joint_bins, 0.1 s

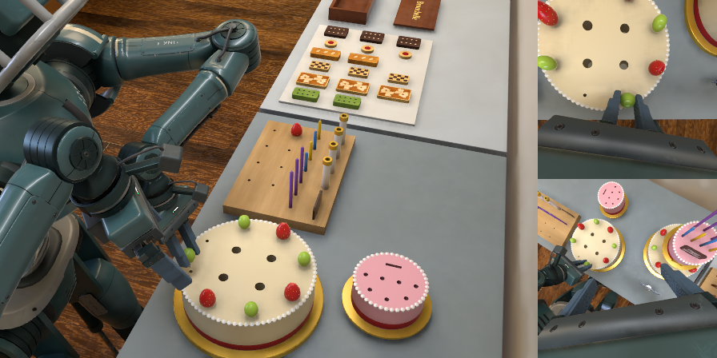R joints 124 72 -76 129 -64 96 -146, 327 -236 1250, 36 21 -91, 51 -86 0, 110. L joints 98 11 -105 132 -114 79 -78, 293 -20 991, 33 -14 -93, -39 -92 0, 24. Torso joints 451. Base. Camera 504 -745 1822, -6 75 -66, 100 9 0

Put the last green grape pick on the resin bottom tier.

128 128 128 128 128 128 128 255 127 128 127 128 127 128 128 46 128 128 128 128
